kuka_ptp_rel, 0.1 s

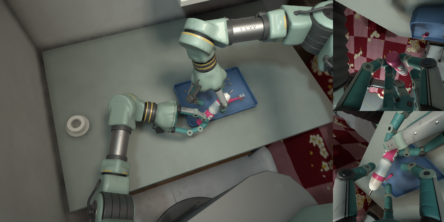R joints 86 34 -95 97 -125 126 -156, 431 -203 951, -34 -17 -92, 94 -11 -33, 64, tips 0 -42 146, 34 20 147, -34 19 147. L joints 43 0 -44 61 144 -111 -101, 397 -144 925, -60 -77 -19, 68 -38 -62, 15, tips 0 35 146, 4 -2 145, -5 -2 146. Torso joints 409. Camera 228 127 1616, 34 -26 -91, -54 -84 4

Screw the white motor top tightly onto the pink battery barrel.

R: PTP_REL {A1 -0.15, A2 0.29, A3 0.33, A4 0.10, A5 0.15, A6 -0.19, A7 0.12}
R: GRIP(62.9)
L: GRIP(26.6)
